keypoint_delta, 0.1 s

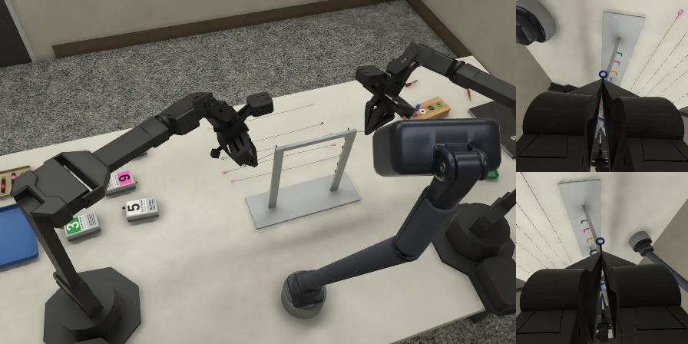R 297 784 711, -39 83 -40, 37 -26 -89, 0. L 28 792 612, 54 84 -5, -30 24 92, 0. Camera 1005, 4 80 59, 100 -4 0

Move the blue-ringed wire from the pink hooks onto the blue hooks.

R500501500491506521509494479 L500502500492507521506495477
